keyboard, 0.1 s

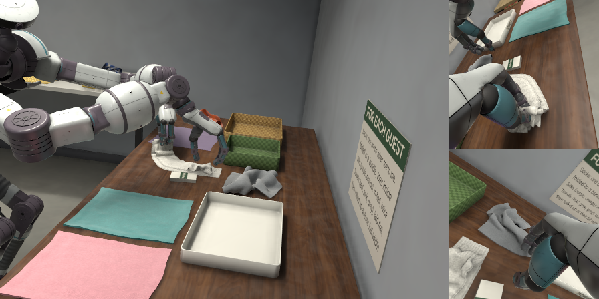R -14 501 1329, 3 100 -1, 98 -3 -20, 49, tips 21 23 153, 30 93 154, 6 93 154. L -193 535 1569, -5 99 10, -42 -12 90, 0, tips 21 -46 154, 28 -67 155, 4 -63 155. Base. Camera 1402, 3 33 94, 100 -9 0

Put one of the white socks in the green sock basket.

R> x1 L> d3 r2 s7 i2 j1
